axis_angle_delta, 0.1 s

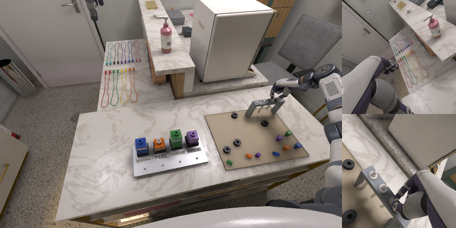R 561 -655 137, -1 0 -100, 94 33 -1, 0, tips 15 38 124, 16 57 125, 7 44 69, -9 40 61, -21 40 55. L 620 81 560, 0 0 -100, -100 0 0, 96, tips 15 12 123, 21 -106 124, 4 -106 125, -13 -107 122, -28 -104 102. Base. Camera 125 -16 688, 62 -13 -77, -20 -98 0

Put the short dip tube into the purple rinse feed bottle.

right position: 0.0 0.0 1.4; thumb: 0.1 0.7 -0.2; index: 0.1 -0.6 -0.2; middle: 0.0 0.0 -0.3; ring: 0.0 0.0 -0.2; little: 0.0 0.0 -0.2
base: 0.0 0.0 0.0
